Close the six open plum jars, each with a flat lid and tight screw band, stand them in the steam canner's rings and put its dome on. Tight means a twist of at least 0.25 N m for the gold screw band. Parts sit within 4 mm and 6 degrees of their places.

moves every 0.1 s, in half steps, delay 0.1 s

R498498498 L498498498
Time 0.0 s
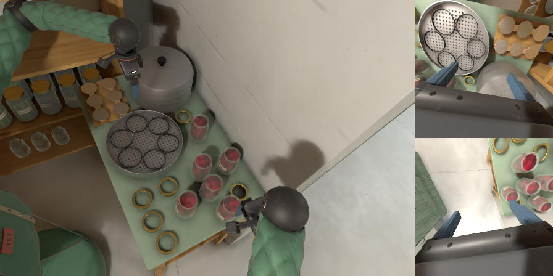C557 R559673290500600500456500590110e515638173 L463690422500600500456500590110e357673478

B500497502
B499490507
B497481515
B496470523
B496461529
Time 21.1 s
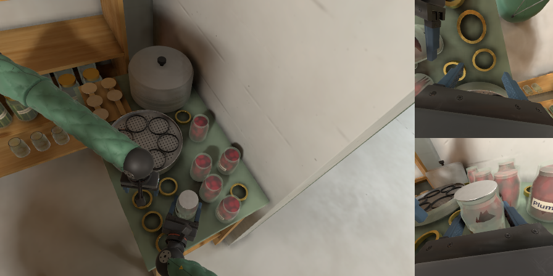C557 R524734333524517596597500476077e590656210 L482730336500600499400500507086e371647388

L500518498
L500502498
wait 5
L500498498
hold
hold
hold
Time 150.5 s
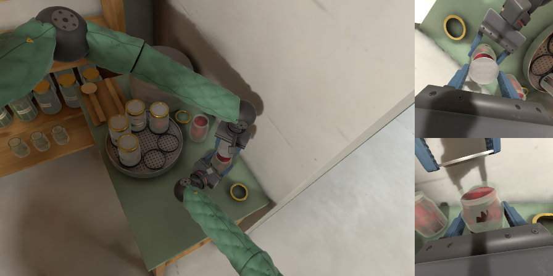C557 R558734377568517571572500431076e575666239 L555711374500600500408500540064e437606376

L496520499
L496516499
L498512498
L498510500
L496510499
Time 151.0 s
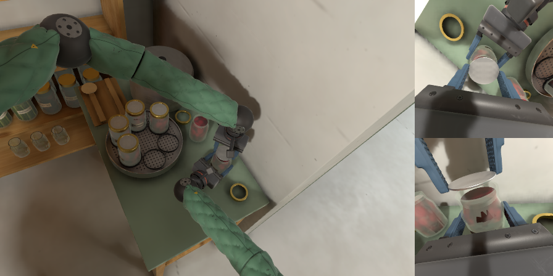C557 R558734377568517571572500431076e575666239 L555717374500600500408500540064e437610376

L496510499
L496508499500500500513
L498504498
hold
hold
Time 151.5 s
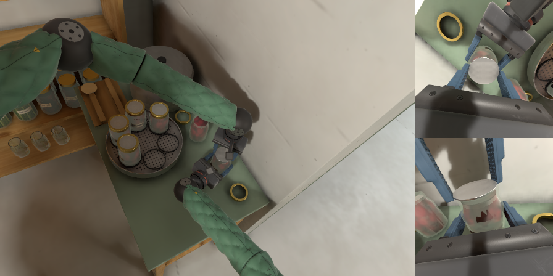C557 R558734377568517571572500431076e575666239 L555720374500600500408500540064e438612376

hold
hold
L498494498500498500500
L503478491500484500500e520502489
L515464477502466500504e528492483
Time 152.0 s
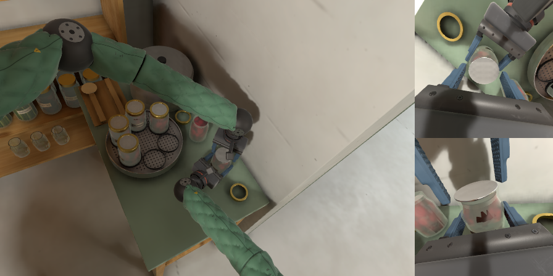C557 R558734377568517571572500431076e575666239 L555720374500600500408500538077e438612376

L535466452502446500500e550498470
L555480428500430500504e570508456
L567494414500420500500e582520444
L563512415500422500500e583530440
Re489502510 L554522431500436500500
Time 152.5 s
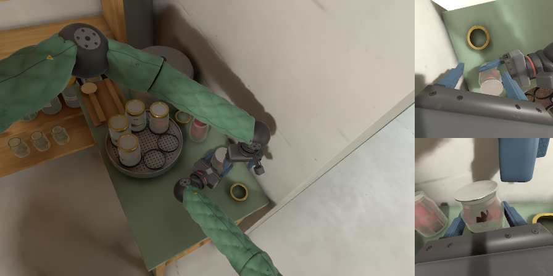C557 R558734377568517571572500431076e575667239 L567716358499600500402500481085e449608369

L534544450500458498500
L516560473500480498500
L508556489e529560469
L499550496e528550471
L497536496e522544476
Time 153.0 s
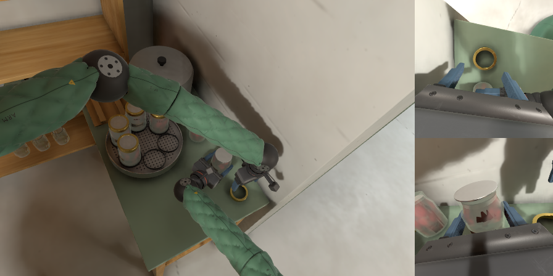C557 R558734378568517571572500431076e575666239 L575731348500600500410499455085e461618358

L498514498e514536484
hold
hold
hold
hold
L496508499
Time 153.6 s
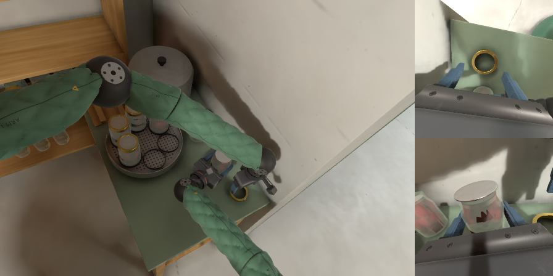C557 R558734377568517571572500431076e575666239 L575733348500600500410500456085e461619358

L494518499
L494524499
L496522499
L496524499
L496526499
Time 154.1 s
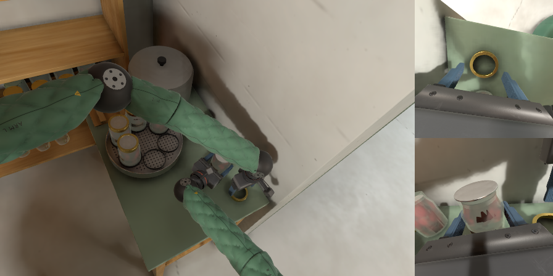C557 R558734377568517571572500431076e575666239 L575739348500600500410500456085e462623357

L496528499
L498526498e518538475
L498522498
L498516498502500500460
L496508499502500500460
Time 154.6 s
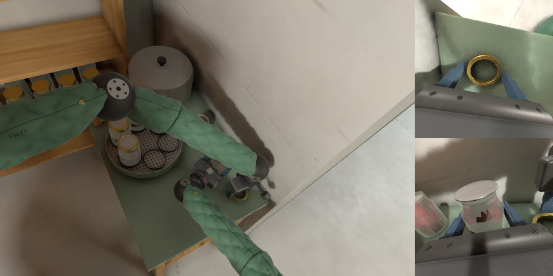C557 R558734377568517571572500431076e575666239 L575747348500600500410500456085e463628355

L496500499500500500460
L496498499500500500490
L496494499500500500490
L496476499500494500490
L496450501500484500500
L495420505500476500500e501466506
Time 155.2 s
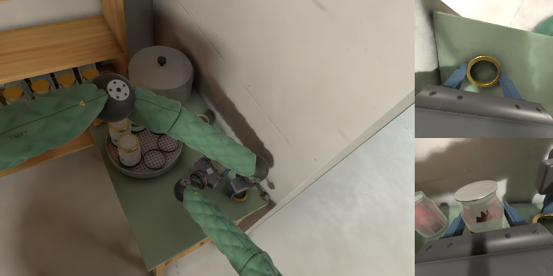C557 R558734377568517571572500431076e575666239 L574746348500600500411500454071e463628355

L491400508500470500500e492452513
L485386519500464500500e483440519
L473386531500462500500e472444527
L459396549500462500500e465446532
L447416563498462500500e455460534
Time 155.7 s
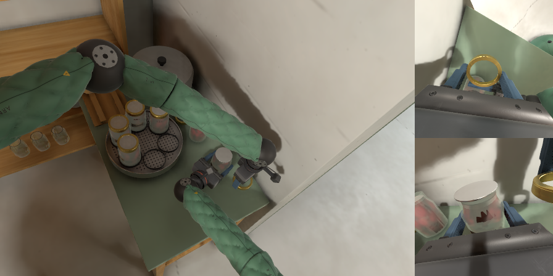C557 R558734378568517571572500431076e575667239 L571721352500600501428501431071e456609363

L439432577498462500500
L436456579500466500500
L446476567500478500500
L458494551500488500500e482512513
L476516524e502526502
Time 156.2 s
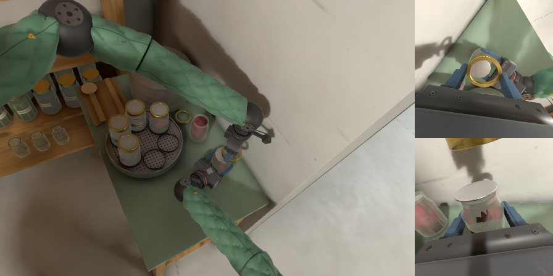C557 R558734378568517571572500431076e575667239 L557706371500600500452500412071e440598374

L491524508
L498518498
hold
hold
hold
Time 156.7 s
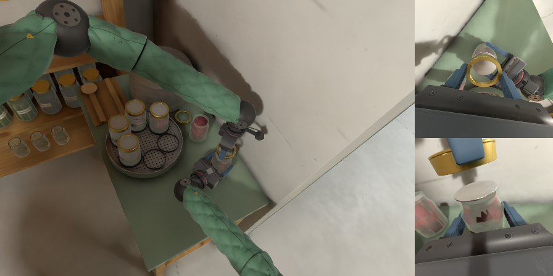C557 R558734377568517571572500431076e575666239 L555711375500600500454500411071e438600375

hold
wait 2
L498504498
L498512498
L496516499
L496516499
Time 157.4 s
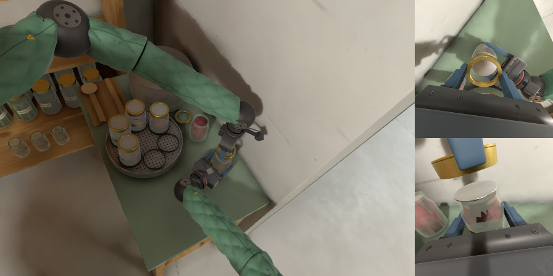C557 R558734377568517571572500431076e575666239 L555712375500600500454500411071e439601375

L498516498
L498516498
L498516498
L496516499
L496514499
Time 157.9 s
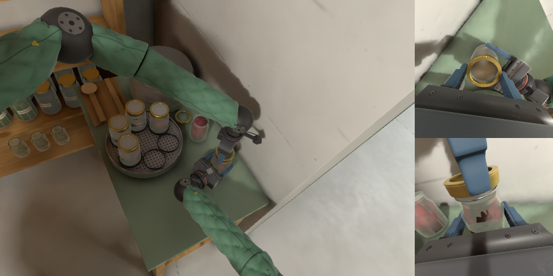C557 R558734377568517571572500431076e575666239 L555718375500600500454500411071e440605375

L496512499500506500500e522528488
L498506498500536500500e516526489
L498502498500570500500
L498502500500592500500e496566501
L496502501500606500500
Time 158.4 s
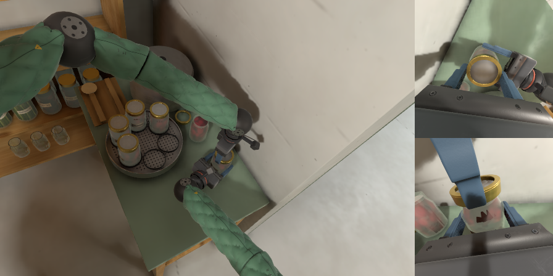C557 R558734377568517571572500431076e575666239 L555720374500600500433500426071e440607374

L496502501500608500500e503544495
L496502499500608500500
L496502499500606500500e511532492
L496502499500608500500
L496502499500610500500e513530492
